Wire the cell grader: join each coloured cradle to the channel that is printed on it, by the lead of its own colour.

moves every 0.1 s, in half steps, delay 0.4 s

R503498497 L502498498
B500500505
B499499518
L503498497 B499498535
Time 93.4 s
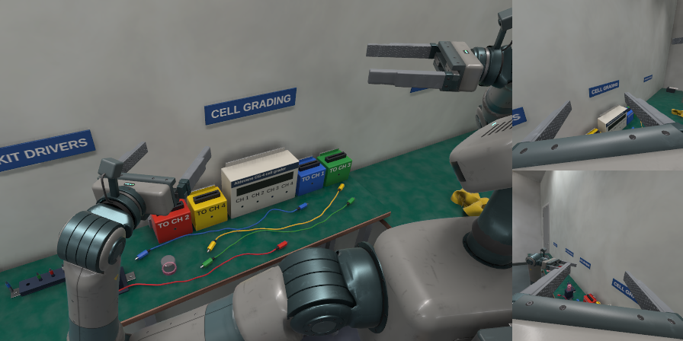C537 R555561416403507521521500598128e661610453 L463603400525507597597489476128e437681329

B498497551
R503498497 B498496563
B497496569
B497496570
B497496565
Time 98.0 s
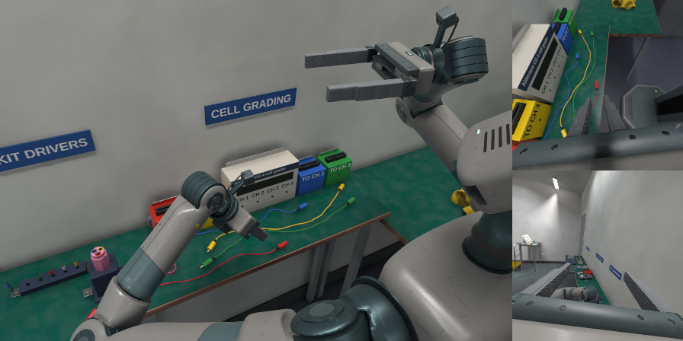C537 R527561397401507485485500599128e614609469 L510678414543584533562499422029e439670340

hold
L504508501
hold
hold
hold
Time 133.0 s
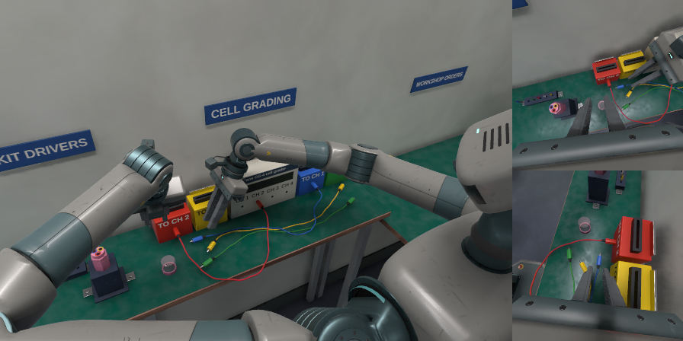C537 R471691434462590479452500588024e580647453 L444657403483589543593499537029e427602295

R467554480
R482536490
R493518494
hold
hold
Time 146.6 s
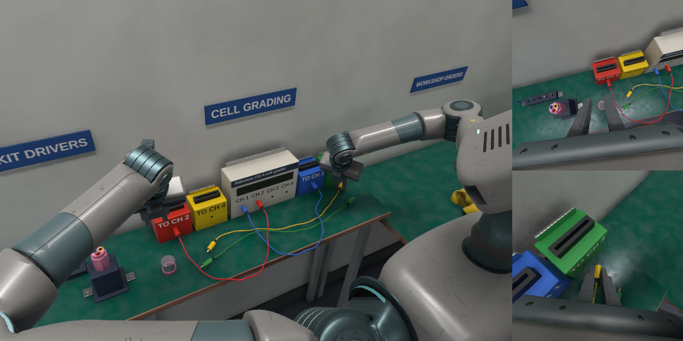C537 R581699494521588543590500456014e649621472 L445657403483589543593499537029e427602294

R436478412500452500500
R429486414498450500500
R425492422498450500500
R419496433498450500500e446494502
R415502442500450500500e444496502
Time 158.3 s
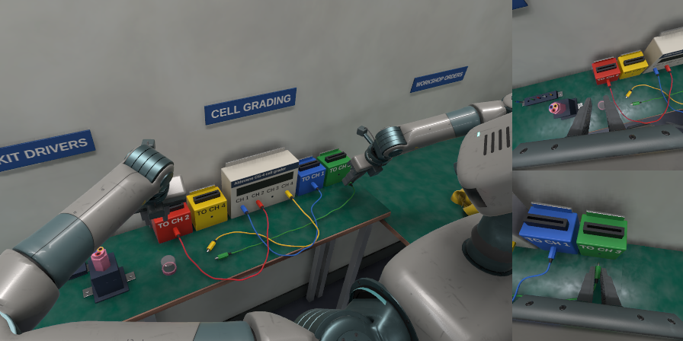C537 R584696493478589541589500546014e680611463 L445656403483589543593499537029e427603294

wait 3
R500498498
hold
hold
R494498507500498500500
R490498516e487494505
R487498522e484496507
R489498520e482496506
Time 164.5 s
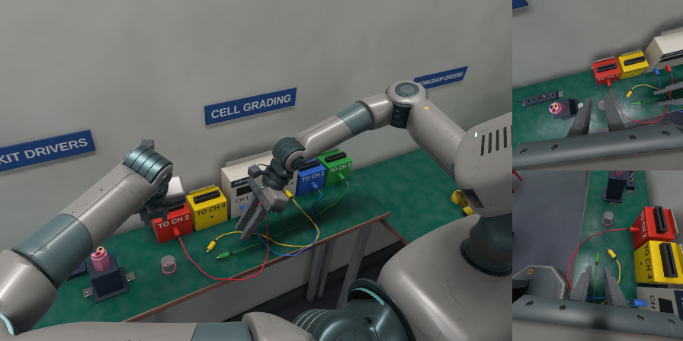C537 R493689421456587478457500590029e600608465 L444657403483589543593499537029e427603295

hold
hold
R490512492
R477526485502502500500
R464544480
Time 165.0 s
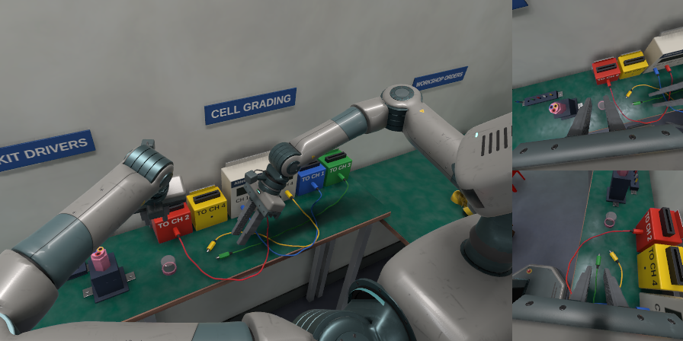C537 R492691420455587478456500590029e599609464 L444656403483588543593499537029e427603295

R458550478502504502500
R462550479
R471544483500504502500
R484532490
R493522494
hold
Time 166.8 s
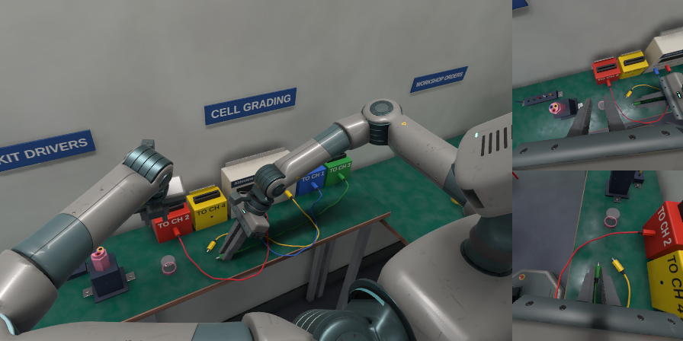C537 R483704416454586479458500591014e588618460 L444656403483589543593499537029e427603295

R531444527502544500500
R543454538500548500500
R552468544500550500500
R556476551500552500500
R558482552500552500500
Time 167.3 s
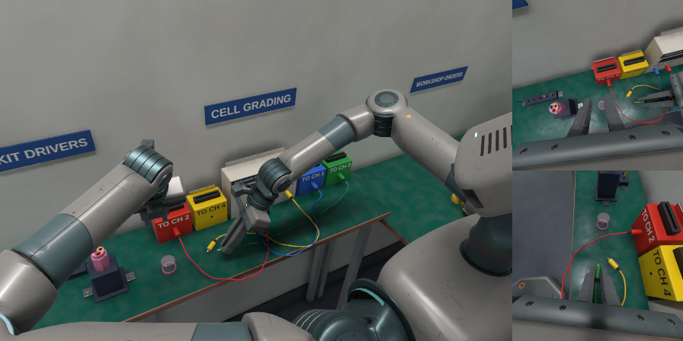C537 R485695418451587488476500597014e590608460 L444656403483588543593499537029e427603295

R558486554500552500500
R558492552500552500500e532492511
R558494554500552500500e530494511
R558496554500552500500e523496507
R558498554500552500500e521498507
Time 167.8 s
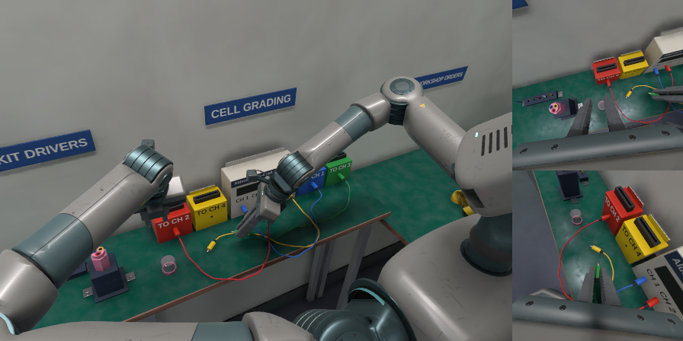C537 R496690428450586506512500599014e599603463 L445657403483589543593499537029e427603295

R560500554502552500500
R560500554502552500500
R560502554502552500500
R558506554500552498500
R558510554500550498500e509508504
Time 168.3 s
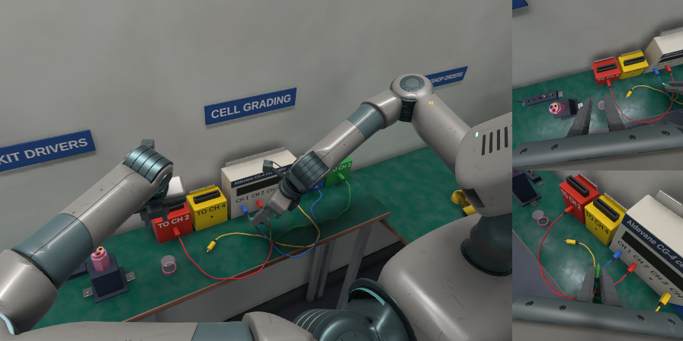C537 R507690439455586524547500588014e605602465 L444657403483589543593499537029e427603295

R558514554500550500500e509508504
R552514553500546500500
R544516551500542500500
R526516549500532500500
R512516546502522500500
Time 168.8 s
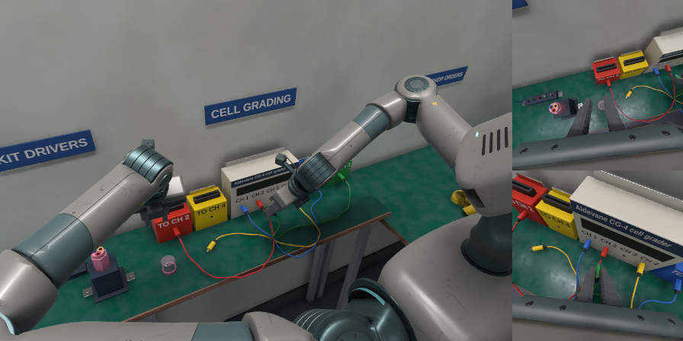C537 R519691450467586538576500565014e609604467 L444657403483589543593499537029e427603295

R500512535
R499508524
hold
R501500504500500500500
hold
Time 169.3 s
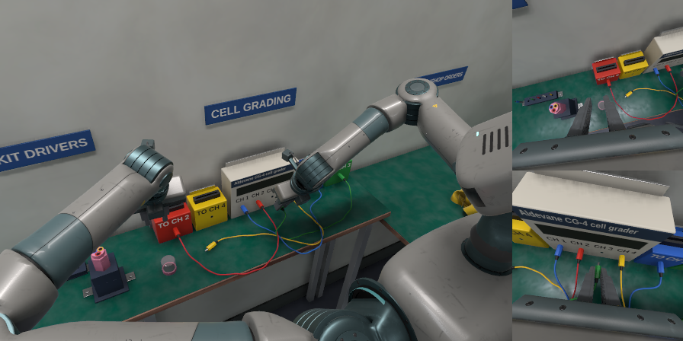C537 R524695460476586545588500547014e610607467 L444657403483589543593499537029e427603294

hold
hold
R496498509
R492498517
R489498522498500500500
R489498520
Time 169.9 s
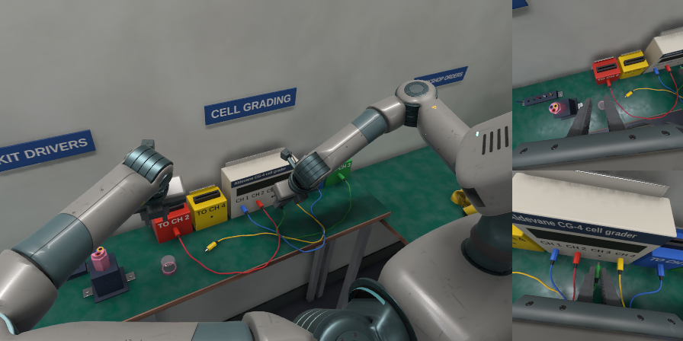C537 R523696462476586545588500547014e610607468 L444657403483588543593499537029e427603294

R492496519
R492496519e498500500
R490496525503500503500e493498496
R484498533507500504500
R485498529
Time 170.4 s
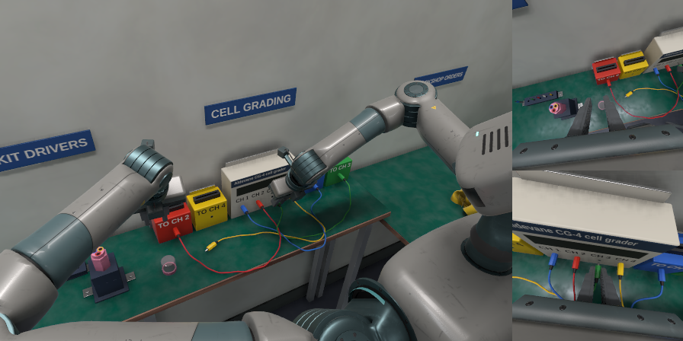C537 R521696465477587544588500547014e610608468 L444657403483589543593499537029e427603294

R489498520505500503500
R491498521
hold
hold
R498498508503500503500
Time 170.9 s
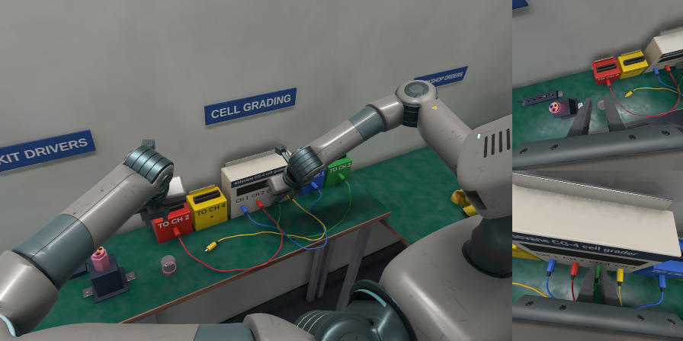C537 R520696468477587544588500547014e609607467 L445656403483588544593499537029e427603295

R503498497502500502500
R503498495
R503498495
R503498495
hold
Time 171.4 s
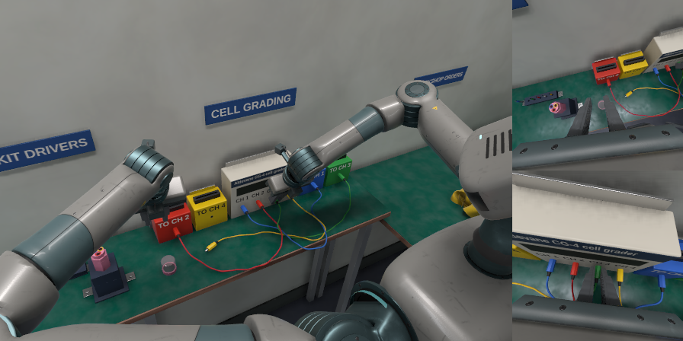C537 R520696468477587544588500547014e610608467 L445656403483588543593499537029e427603295

hold
hold
R503498495500500500516
hold
hold
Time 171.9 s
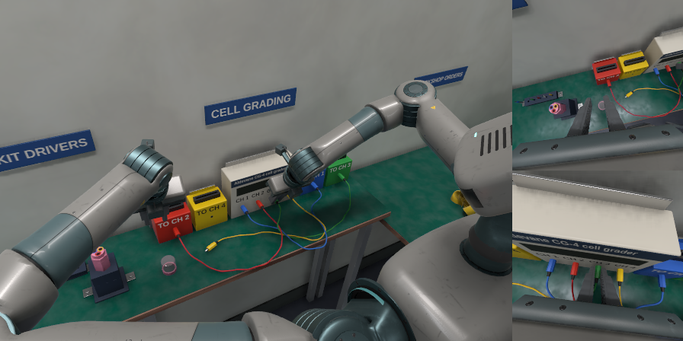C537 R520696468477586545589500547014e610608468 L444657403483589543593499537029e427603295

hold
hold
hold
hold
hold
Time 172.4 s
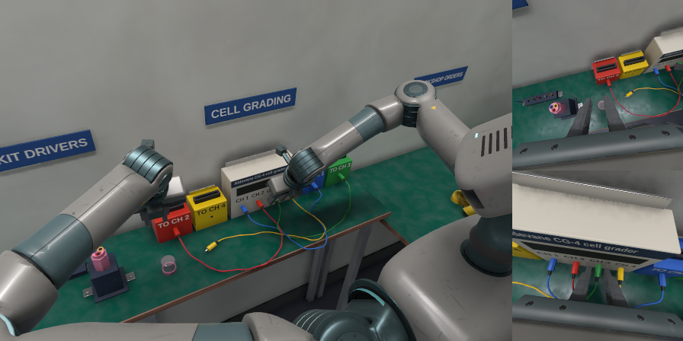C537 R520696467477586545589500547030e610608467 L444656403483588543593499537029e427603294

R504498501
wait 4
R506484491 L504480499
R510470482500498500500 L504458499
R510456472498492500500 L504426499500500502500
R506452464498486500500 L502402498
R494460464496474499500e511470498 L504390499e510454512
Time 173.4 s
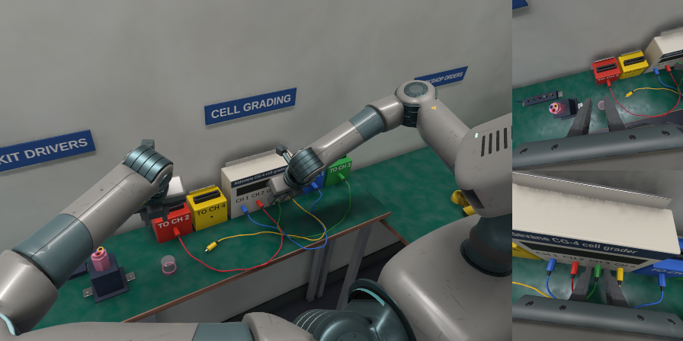C537 R521696467477586545589500546030e610607467 L444656403483589543593499537029e427603294

R483474465497464497500 L504394499e510452512
R472486469497456497500 L504416499
R466492470497452497500 L502442498
R464496469497452497500 L502468498502498502500
R462496469495450497500
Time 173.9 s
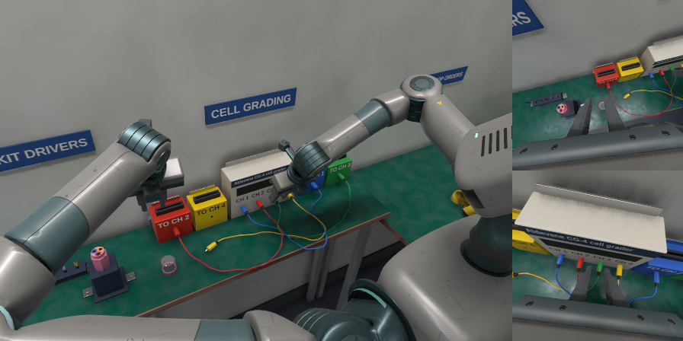C537 R521688461473587541584500555030e612602467 L445640403483588543593500537029e428596296

R464498469495450497500 L504494499
R462496469497450497500 L504496499500500500500
R464498469497450497500e488502497
R464496469499450496500
R464496469499450496500
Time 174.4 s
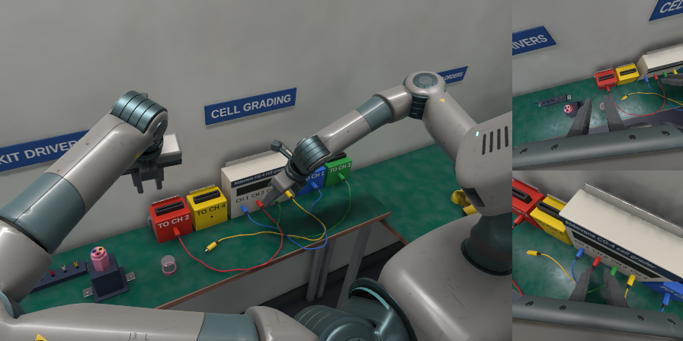C537 R513687455464589528561500579030e613602467 L445631403482588544593501538029e429593297

R463496471499450496500
R464498469497448495500
R464498469497448495500
R464496469499450496500
R464496469501450496500
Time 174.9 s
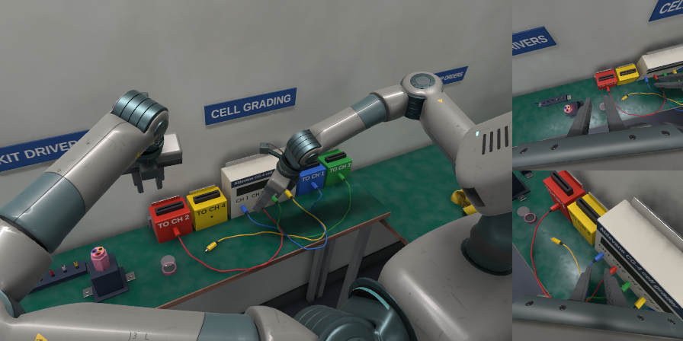C537 R504687449459591511526500597030e610602466 L445631403482588543593500538029e429593297

R464496469501450496500
R462496469501450496500
R464498469501450496500
R463496471501450496500
R464498469501448496500
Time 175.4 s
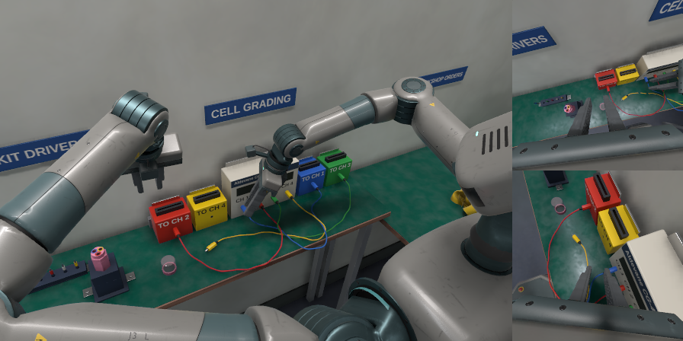C537 R497687443461592497494500600030e603606465 L445631403482588543593500538029e429593297

R464498469503448497500
R464498469503450497500
R464498469503450497500
R465498472503452497500
R467502472505456497500
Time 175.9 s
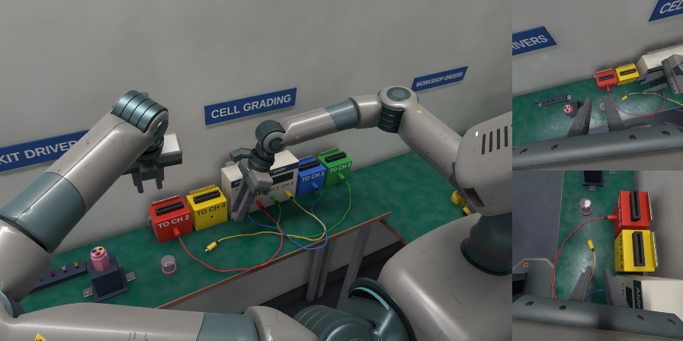C537 R489686437468593485459501591030e593612462 L445631403482588543593500538029e429593297

R473514474505464497500
R478524479502476498500
R487526485502486500500
R494522490
R499514494
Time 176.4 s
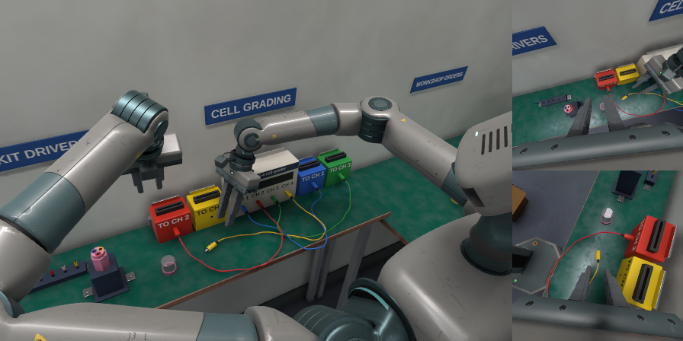C537 R481687432477595477430501572030e580616456 L445631403482588543593500538029e429593297

hold
hold
hold
R492520490500492500500
R482542480500486500500
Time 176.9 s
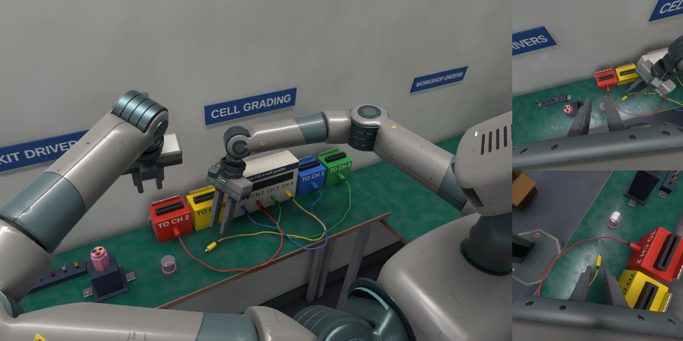C537 R478692429480595476424500565030e577619454 L445631403482588543593500538029e429593297

R476562472500482500500
R476564472500484500500
R484552480
R493536486502494500500 L504498499
hold
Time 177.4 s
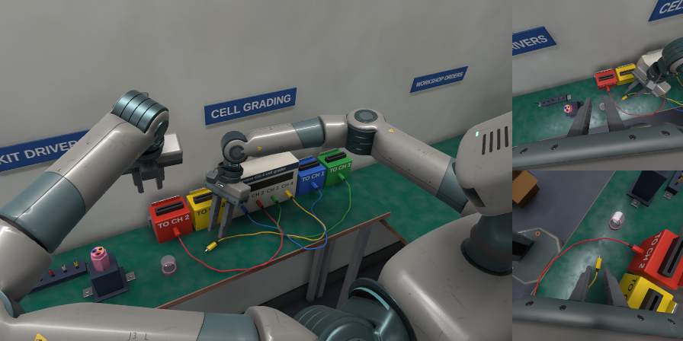C537 R476697427481595475421500561030e573623451 L445631403482588543593500538029e429593297

hold
hold
R502498498500500500471
hold
R502498498
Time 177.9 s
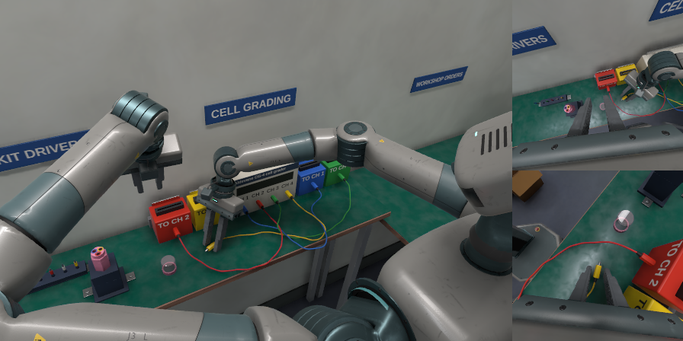C537 R473705424483595475418500557030e569628448 L445631403482588543593500538029e429593297

hold
hold
hold
R502482498500508500500
R502466498500516500500
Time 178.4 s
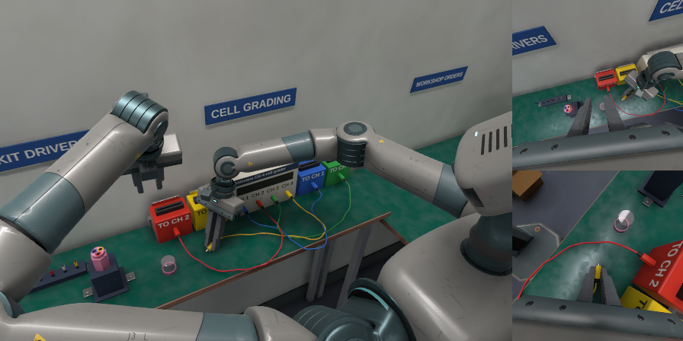C537 R473705424483595475418500557014e569628448 L445631403482588543593500538029e429593297

R504446501500526502500
R506438501500534502500e515452514
R505442503500542502500e516444512
R507452506500546500500e516450510
R507464506498550500500
R507468506498550500500
R509472506500550500500
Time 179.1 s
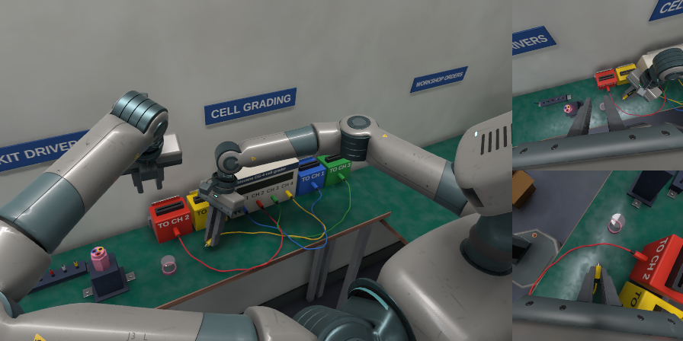C537 R473697424479595478427500568014e572620450 L445631403482588543593500538029e429592297

R509476506500550500500
R508476508500550500500
R509478506500550500500
R508478508500550500500
R509482506500550500500
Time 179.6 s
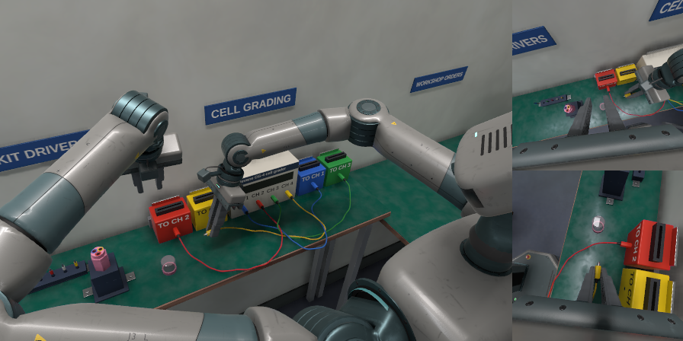C537 R474690425472595486455500589014e576611452 L445631403482588543593500538029e429593297

R508484508500552500500
R509488506500552500500
R508492508500552500500
R507496506500550500500
R507500506500550500500e481472477
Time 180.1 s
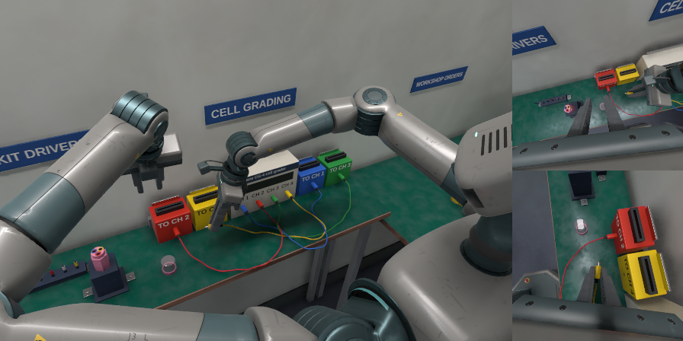C537 R475686427469595496489500599014e577603451 L445631403482588543593500538029e429593297

R509504506500550500500e479476477
R509508506500550500500
R509510506500550500500
R507514506500550500500
R508516508502550500500
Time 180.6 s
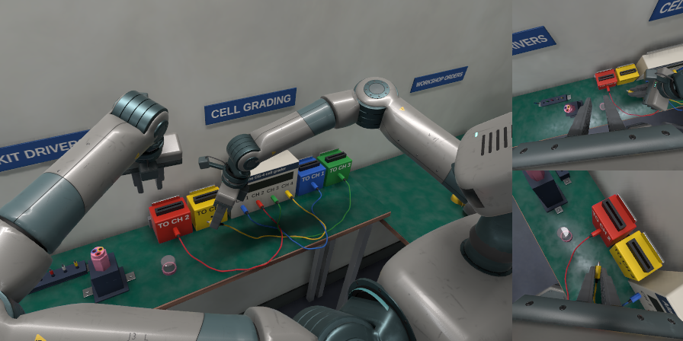C537 R476686429470595507526501597014e575597448 L445631403482588543593500538029e429593297

R508518508502550500500
R509518506502550500500
R509520506500552500500
R507520506500550500500
R506520512500546500500
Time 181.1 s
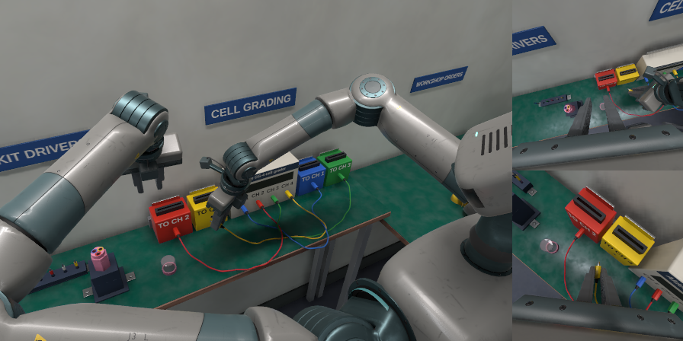C537 R477689430475595517558501581014e570595444 L445631403482588543593500538029e429593297

R501520515500540500500
R497518522500530500500
R492514525500520500500
R490510525
R494508519
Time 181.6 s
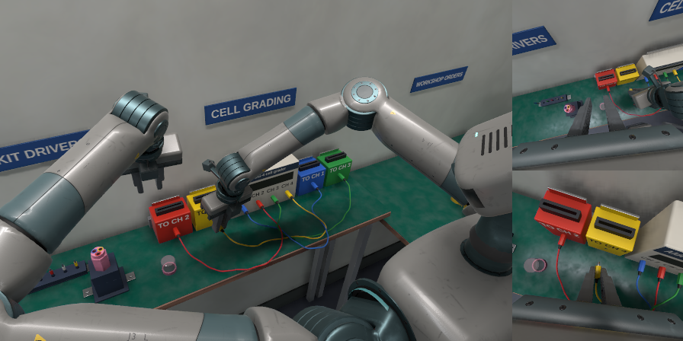C537 R478693432482595525582500557014e565596439 L445631403482588543593500538029e429593297

hold
hold
hold
hold
R496496509
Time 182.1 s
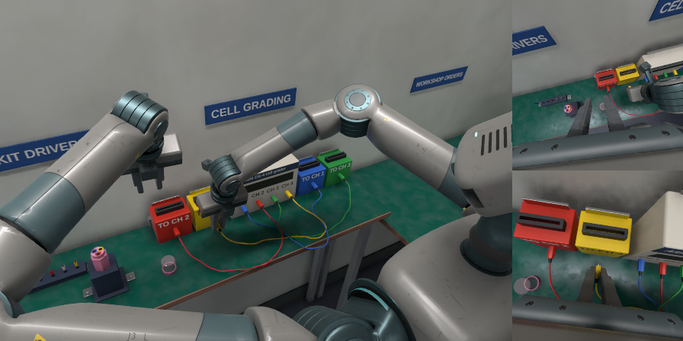C537 R477696437486595527588500547014e563600439 L445631403482588543593500538029e429593297

R492496519500502500500
R488496524
R491498523
R492498519
R492498519
R488498524503500503500
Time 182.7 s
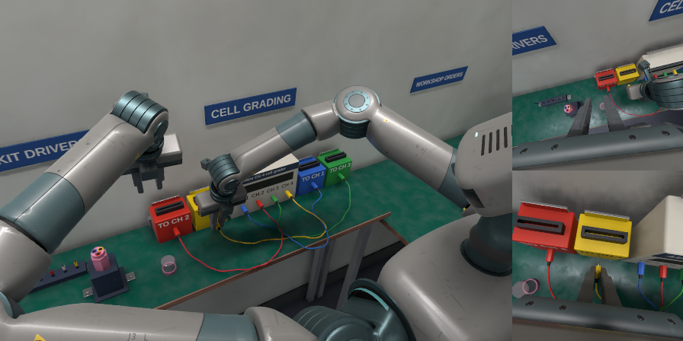C537 R475696439486595527589500546014e562601439 L445631403482588544593500538029e429593297

R485496529507500504500
R487496530
hold
hold
hold
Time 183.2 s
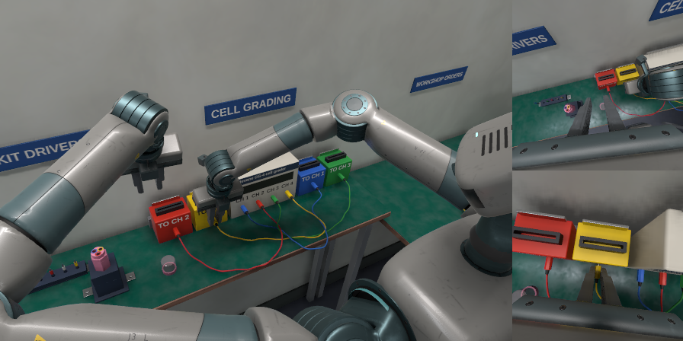C537 R473696442486595527589500546014e562603438 L445631403482588544593500538029e429593297

R498498508505500505500
R503498497503500505500
R505498495502500502500
hold
hold
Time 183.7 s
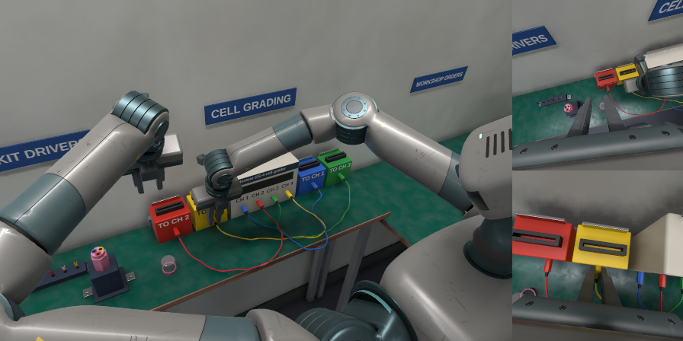C537 R473696443487596527589499546014e561604438 L445631403482588544593500538029e429593297

hold
hold
hold
R505498497500500500515
hold
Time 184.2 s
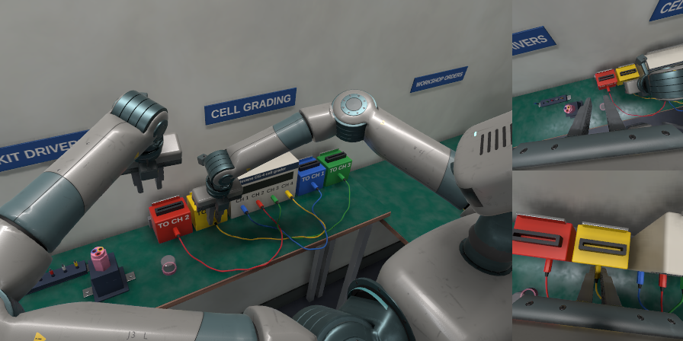C537 R473696443486595527589500546014e562602439 L444631404482588543593500538029e429593297

hold
hold
hold
R502498498
hold
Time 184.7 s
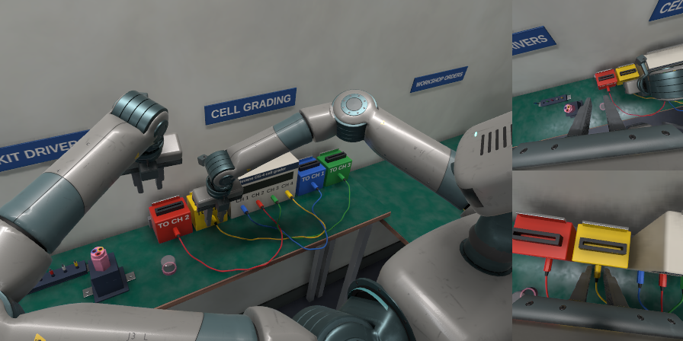C537 R474696442486595527589500546029e562602439 L445631403482588544593500538029e429593297

hold
R507482489
R513464480
R520438467e512452494
R528418455e516434491
R532398448
R533392444
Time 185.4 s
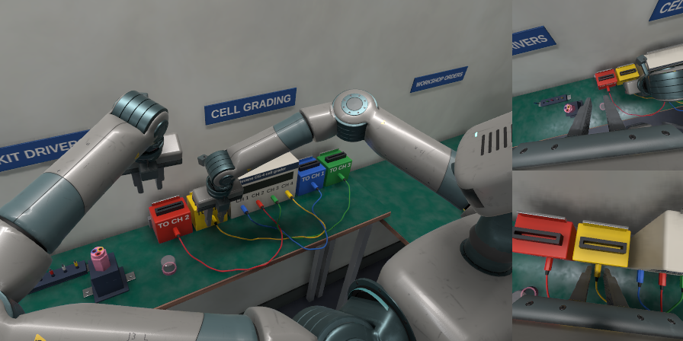C537 R474694441486595527589500546029e562601438 L445631403482588543593500538029e429593297

R527408453
R520432466
R513462480
R508482492
hold
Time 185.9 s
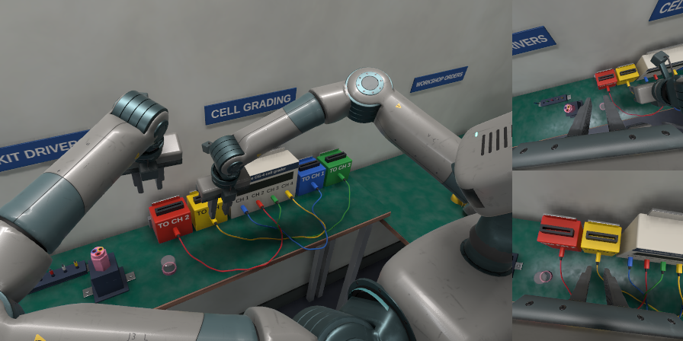C537 R479676431486595528589500546029e567585436 L445631403482588544593500538029e429593297

hold
hold
hold
hold
hold
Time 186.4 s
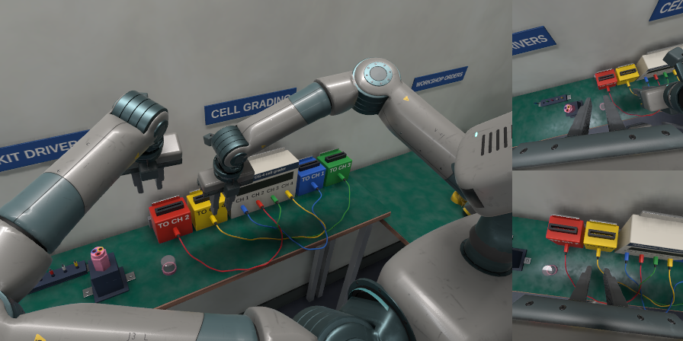C537 R481671429486595527589500546029e568582436 L445631403482588543593500538029e429593297

hold
hold
hold
hold
hold
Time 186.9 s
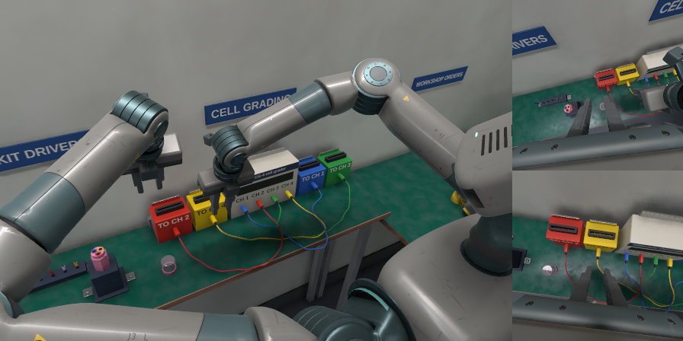C537 R481671429486595527589500546029e568582436 L445631403482588543593500538029e429593297

hold
hold
hold
hold
hold
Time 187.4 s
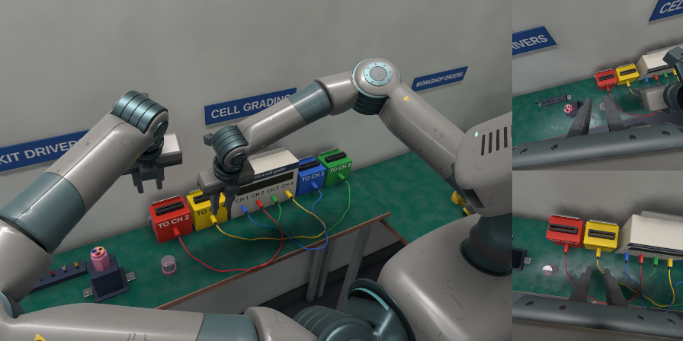C537 R481671429486595527589500546029e568582436 L445631403482588543593500538029e429593297

done
